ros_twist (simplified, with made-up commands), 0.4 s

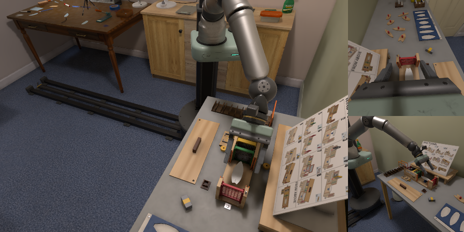R 848 7 122, 69 -31 -65, -41 -91 0, 76. Base. Camera 1229 -146 671, -73 -6 -68, -2 100 -6

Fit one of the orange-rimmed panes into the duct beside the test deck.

twist: {linear: {x: -0.190, y: 0.121, z: -0.002}, angular: {x: 0.09, y: 0.21, z: 0.00}}
gripper: {position: 0.036}
cmd_vel: {linear: {x: 0.000, y: 0.000}, angular: {z: 0.000}}
